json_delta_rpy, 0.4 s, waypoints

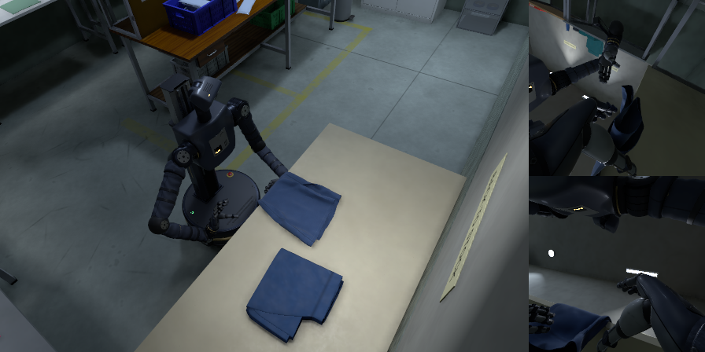R 357 -218 699, 70 64 32, -42 0 91, 96, tips 15 -11 123, 21 103 125, 3 104 125, -13 105 122, -28 103 103. L 491 5 678, 65 -49 57, 65 76 -9, 96, tips 15 9 124, 21 -103 125, 4 -103 125, -13 -103 122, -27 -99 105. Base. Camera 1153 -858 2147, -42 48 -77, 80 59 -7

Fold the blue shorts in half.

{"right": {"position": {"x": 0.1, "y": 0.2, "z": -0.2}, "thumb": {"thumb_x": 0.0, "thumb_y": -0.2, "thumb_z": 0.8}, "index": {"index_x": -0.2, "index_y": 1.0, "index_z": 0.0}, "middle": {"middle_x": 0.0, "middle_y": 0.2, "middle_z": 0.0}, "ring": {"ring_x": 0.0, "ring_y": -0.1, "ring_z": -0.8}, "little": {"little_x": 0.4, "little_y": -0.4, "little_z": 0.3}}, "left": {"position": {"x": -0.3, "y": 0.2, "z": 0.0}, "grip": 0.91, "thumb": {"thumb_x": -0.1, "thumb_y": -4.8, "thumb_z": 1.1}, "index": {"index_x": -0.4, "index_y": 2.1, "index_z": 0.0}, "middle": {"middle_x": 0.0, "middle_y": 4.3, "middle_z": 0.0}, "ring": {"ring_x": 0.0, "ring_y": 4.7, "ring_z": 0.0}, "little": {"little_x": -1.1, "little_y": 0.5, "little_z": 0.2}}, "base": {"forward": -0.2, "left": 0.0, "turn_left": 0.0}}
